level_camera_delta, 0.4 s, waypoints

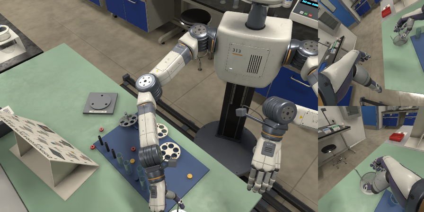R 13 912 319, 61 73 -29, -43 -1 -90, 65, tips 15 11 124, 21 92 126, 5 90 126, -13 90 122, -26 88 110. L 265 779 407, 0 100 0, 36 0 93, 96, tips 15 12 123, 21 -106 124, 4 -106 125, -13 -107 122, -28 -104 102. Base. Camera 1008, -4 74 67, 100 6 0

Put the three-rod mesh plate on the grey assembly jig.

R483426529500501500485t501516499i500491501m499494499r500499500l499503499 L500499500 B500500500
